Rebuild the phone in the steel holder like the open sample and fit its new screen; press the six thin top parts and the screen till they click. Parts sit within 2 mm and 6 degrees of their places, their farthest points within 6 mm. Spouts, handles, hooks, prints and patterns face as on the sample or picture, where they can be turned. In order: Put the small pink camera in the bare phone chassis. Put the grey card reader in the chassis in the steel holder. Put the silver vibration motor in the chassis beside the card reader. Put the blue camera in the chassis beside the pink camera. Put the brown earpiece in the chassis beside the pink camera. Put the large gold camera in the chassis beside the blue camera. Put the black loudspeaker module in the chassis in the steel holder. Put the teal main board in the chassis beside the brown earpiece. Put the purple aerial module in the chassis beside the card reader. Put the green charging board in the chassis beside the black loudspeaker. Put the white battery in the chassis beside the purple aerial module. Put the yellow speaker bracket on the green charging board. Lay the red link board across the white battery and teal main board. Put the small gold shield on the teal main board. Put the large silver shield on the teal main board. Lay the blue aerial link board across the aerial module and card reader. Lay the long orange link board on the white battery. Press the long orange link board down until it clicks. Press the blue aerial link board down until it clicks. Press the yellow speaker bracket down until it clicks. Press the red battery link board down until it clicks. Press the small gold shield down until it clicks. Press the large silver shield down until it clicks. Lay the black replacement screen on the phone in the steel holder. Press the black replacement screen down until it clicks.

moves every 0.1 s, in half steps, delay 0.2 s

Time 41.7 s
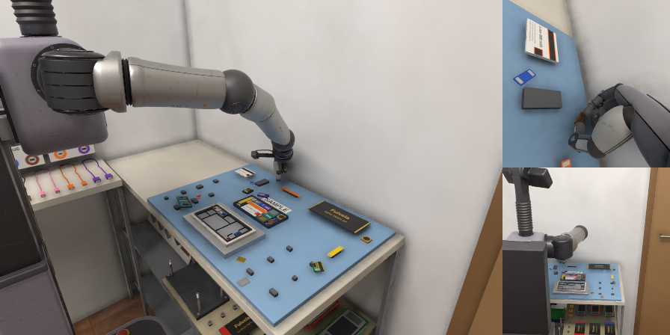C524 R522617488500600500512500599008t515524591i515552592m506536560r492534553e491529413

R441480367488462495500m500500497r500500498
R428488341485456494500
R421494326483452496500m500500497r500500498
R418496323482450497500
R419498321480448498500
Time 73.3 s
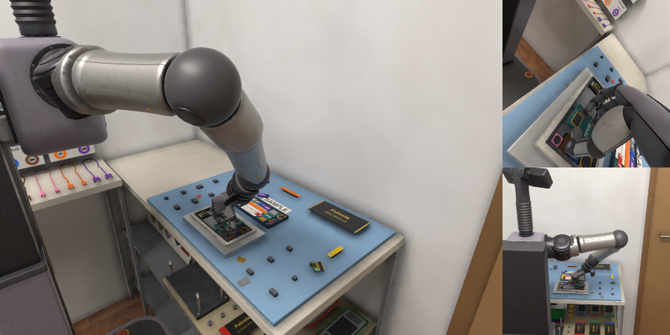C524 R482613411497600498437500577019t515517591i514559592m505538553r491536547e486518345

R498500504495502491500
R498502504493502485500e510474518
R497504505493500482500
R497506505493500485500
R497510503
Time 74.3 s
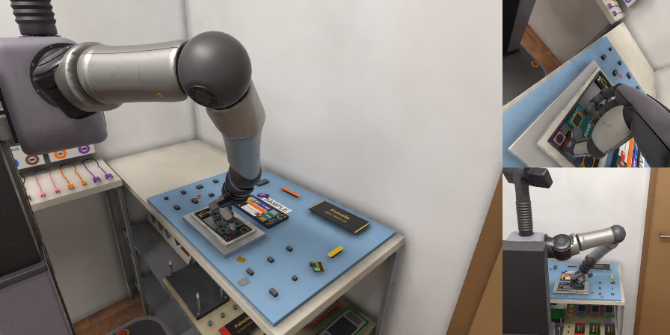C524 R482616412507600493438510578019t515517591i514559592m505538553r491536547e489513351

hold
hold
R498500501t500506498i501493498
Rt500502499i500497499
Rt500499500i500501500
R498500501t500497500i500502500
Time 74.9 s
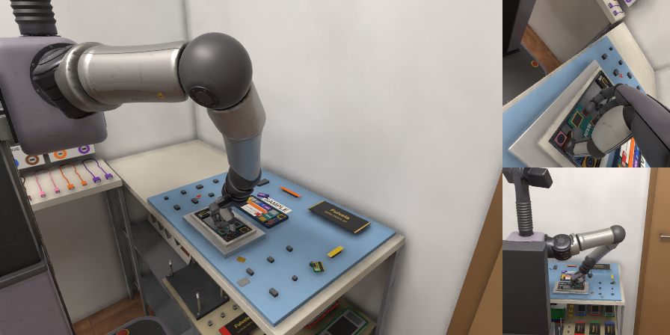C524 R482616412507600493438510578019t515517591i515559592m505538553r491536547e490514352

Rt500496500i500504500
R498498501t500498500i500504500m500500501r500500501
R498482501t499500500i499503500m500499504r500499504
R498466504t499501499m500498506
R492460509t499501499i499500499m500499506r500499505
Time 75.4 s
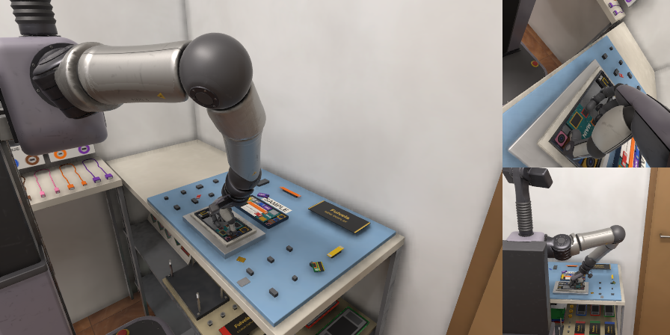C524 R482616412507600493438510578024t515514591i514563592m505538554r491536547e490514352

R482462522501500502500m500500505r501499504
R463472552505500503500t500501500r501499504
R441480580509500508500m500500502
R427488597509500511500
R426494595509500511500m500500501
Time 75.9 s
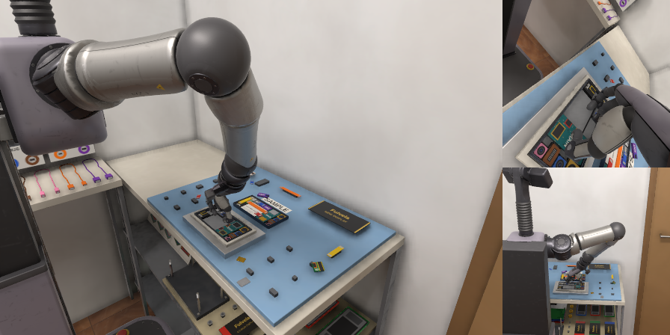C524 R478610417506600495438508578022t514515591i514563591m505537561r492534554e489510352

R442498571506500508500
R465498542
R483498520504500502500
hold
hold
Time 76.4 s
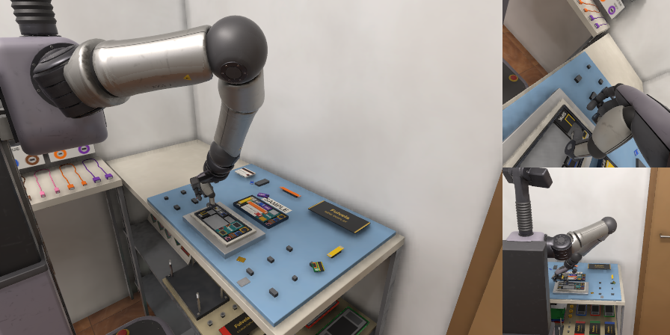C524 R467609432500600499437501578022t514515591i514563591m505536562r492534555e495509369

hold
R506500508500498500500t499497500i499504500
R518498516500494500500t499493501i499507501
R548500539500486500500
R575500560500476500500
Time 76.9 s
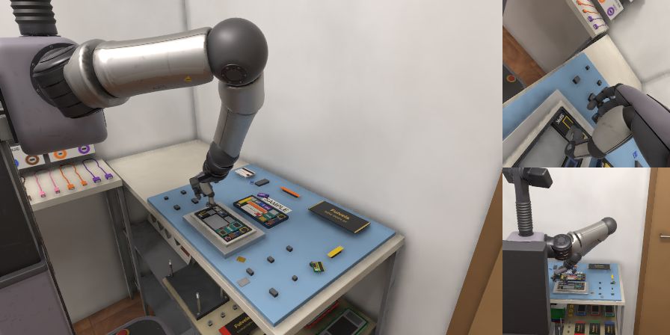C524 R467609433500600500437500577024t513514591i513565591m505536562r492534555e495509369

R604500585500468500500
R623500601500462500500
R629508609501460502500
R626518608501460502500
R610530595501466502500
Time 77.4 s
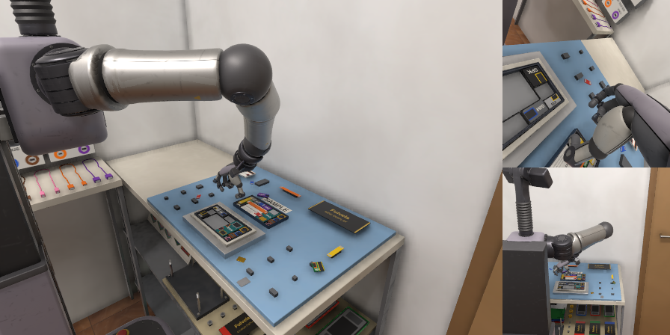C524 R486609447500600499423501563032t513509592i513570592m505536562r492534555e497518376

R593540581502472499500
R566542557502480499500
R539538535502486499500
R518528516
hold
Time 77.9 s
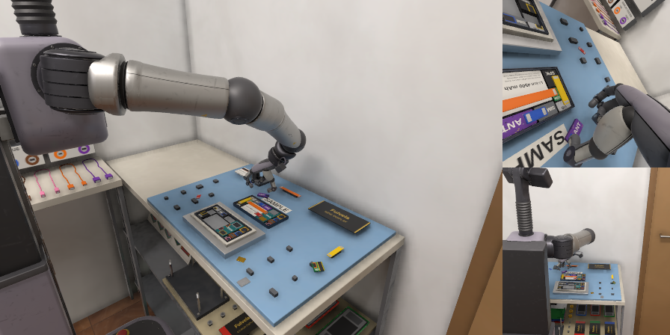C524 R506616464499600500411499545032t513509592i513570592m505536562r492534555e494533403

hold
hold
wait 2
R500506500t500504499i501495499
R500514500
R500514500t500504499
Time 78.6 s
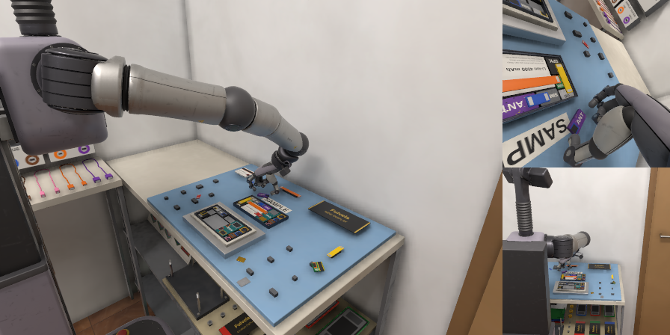C524 R508619466499600500410499543032t513509592i513570592m505536562r492534555e491539409

R500510500t501506499i501495500
Ri501495500
Ri500495500
Ri500495500
Ri500495500
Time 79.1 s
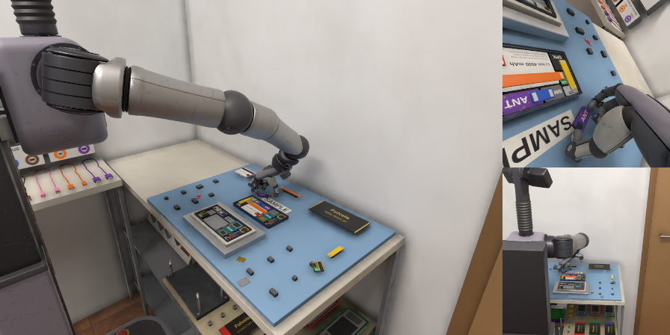C524 R508622465499600500410499543021t513515590i514562591m505536562r492534555e489541410

Rt499498500i500499500
R497496500t500502500i501497499m500500498r500500499
R497480500t500502499m500500497r500500498
R497462500500502500500t501505499i501496499
R496452498500508500500t500506498i500494498m500500497r500500498
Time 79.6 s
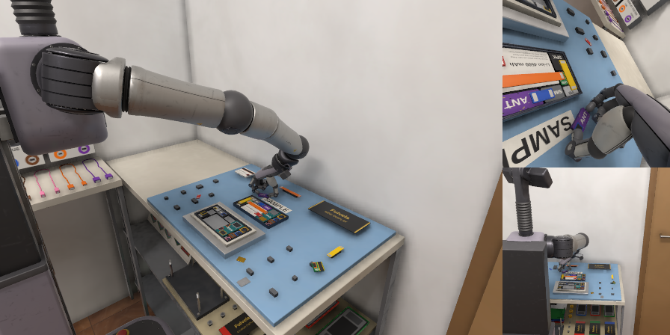C524 R508621465499600500410499543020t513516591i514559591m505537561r492534555e489541410

R495454494500518500500i501493498m500500497r500500498
R489464483499542498500t500506498i501492497r500500498
R484474472499570498500m500500497r500500498e534448391
R475484461502596499500e529438372
R469490453502616499500t500506498i501491497m500500498r500500498e519432375
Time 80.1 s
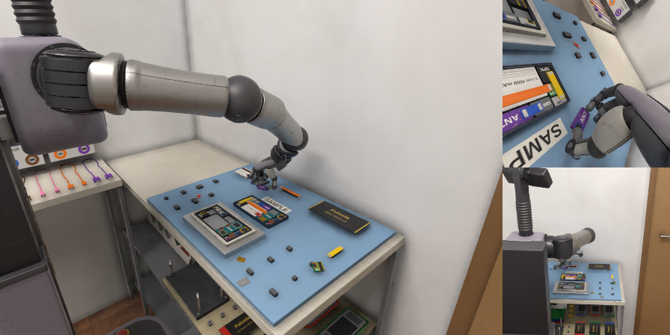C524 R508614464500600499417500556019t514517591i514560592m505537557r492534551e494533403

R463494453503626500500m500500498r500500498
R459494454504630502500
R459494454505630503500e487380529
R466494450504632502500m500501499r500501499e479390569
R476498442503634500500
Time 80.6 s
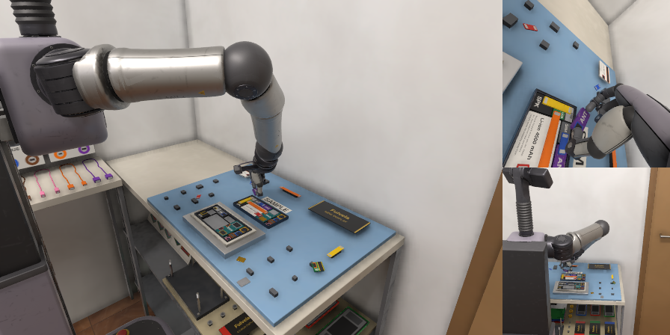C524 R501612455501600500485500599019t514517591i514560592m505537554r492534549e498517383

R479500437500634497500
R478500435497634497500r499501499
R473500439497632497500
R470500442497632500500e498526541
R465502446500630500500e503542529
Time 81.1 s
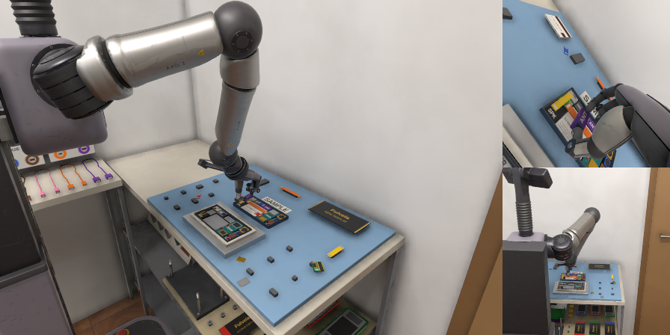C524 R496612444500600503572498569019t514517591i514560592m505538553r492535548e494502396

R465500448500632500500
R465500448500630500500
R465498448501630502500
R466500450501626502500
R471502456501612502500
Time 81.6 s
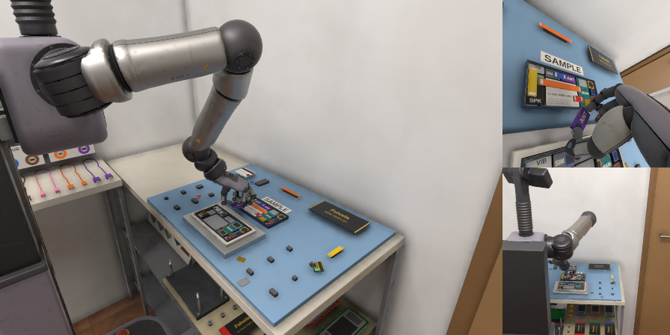C524 R490612433502600503599498483019t514517591i514560592m505538553r491535547e494509402

R476506465501590502500
R484506477501560502500
R490508488500534500500
hold
R496504498498506501500
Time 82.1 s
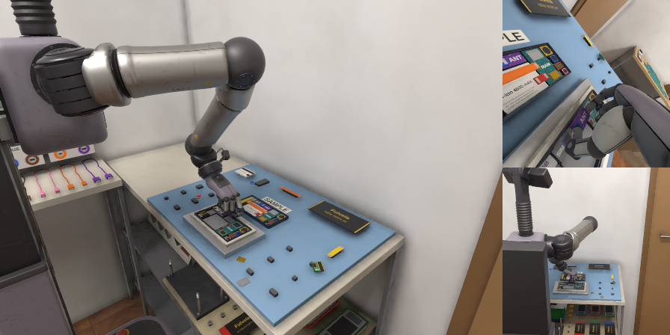C524 R485613425503600503566500425019t514517591i514560592m505538553r491535547e496516401

R498500501
hold
hold
hold
hold
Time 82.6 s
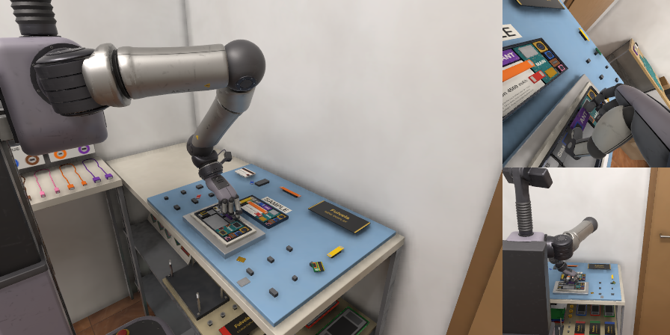C524 R485614425502600502563500422019t514517591i514560592m505538553r491535547e496517400

R497502500499498498500
R497504500497498500500
R497508500t499506498r500501499
R498510501
R498510501
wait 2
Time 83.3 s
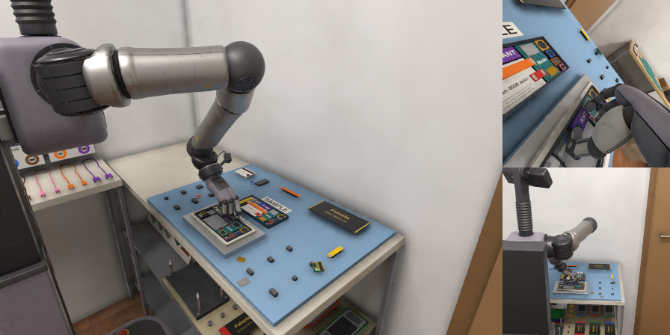C524 R484615425502600501564499423019t514517591i514560592m505538553r491536547e495518401

hold
R500500500
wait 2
R497502500t500503499i501496499
Rt501500500i500499500
R498502501t500498500i500502500
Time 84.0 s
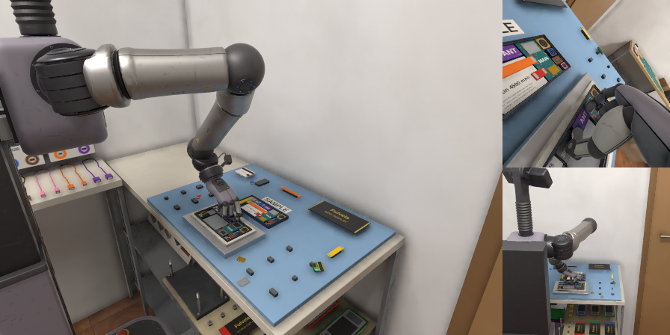C524 R485616425502600501564499423019t514517591i514560592m505538553r491536546e495518402

R498502501t499497500i499503500
Rt499497500i499505500
Rm500500501r500500501
R498496501
R498492501i500503500
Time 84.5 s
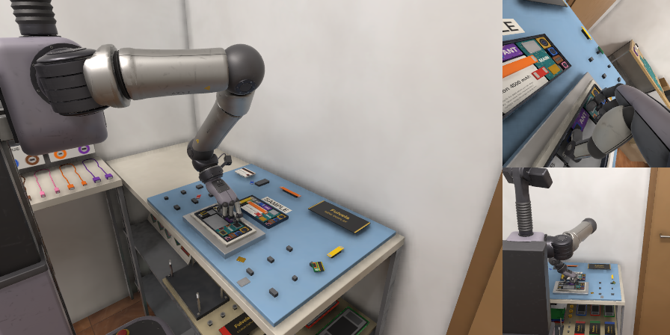C524 R485616425502600501564499423023t513514591i514562592m505538553r491536546e495519402

R498488501
R497484500t500501500i500500499m500499503r500498503
R497484500i500499500m500499506r500498505
Rm500499506r501498506
R500492500t500501499i500499500m500500505
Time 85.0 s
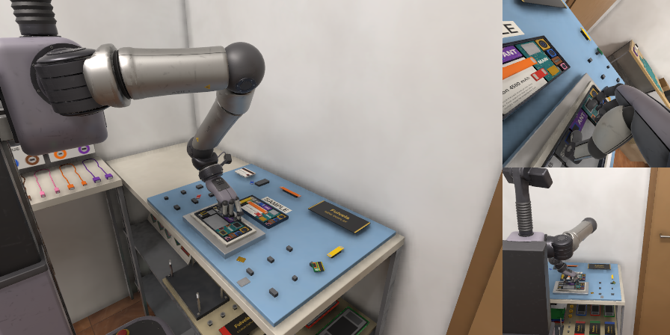C524 R485615425502600501564499423025t513513591i513566592m505537555r491536548e495517402

Rr500500503
Rm500500502r500500502
hold
hold
R506494495501496502500t500499500
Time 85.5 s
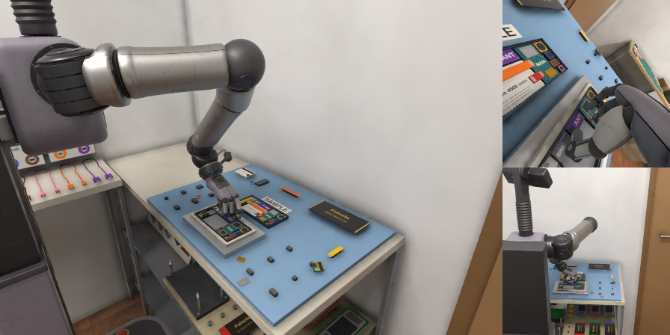C524 R485614425502600501564499423023t513515590i513564592m505536562r492534555e496516401

R517492486503488503500e507490465
R546492462509470508500
R577494436517452512500
R605494410527434514500
R622496393533422514500
R626498385537416511500
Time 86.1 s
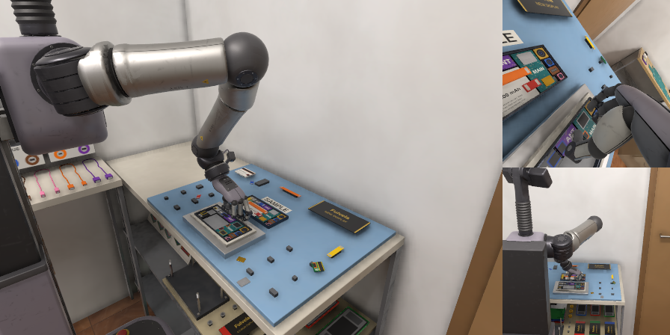C524 R491613420498600505573505432023t513514590i513564592m505536562r492534555e497513390

R624500387542414507500
R622506391545414504500
R624508392548416502500
R613514401544426497500
R595522414539440496500
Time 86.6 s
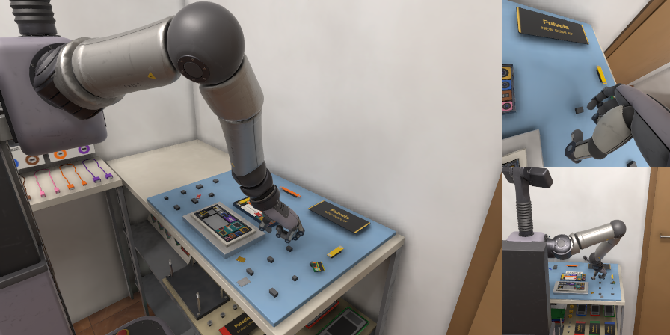C524 R518612398482595526596522486023t513514590i513564592m505536562r492534555e486506348

R560526437527460498500
R535522461514478498500
R513514481507490499500
hold
hold
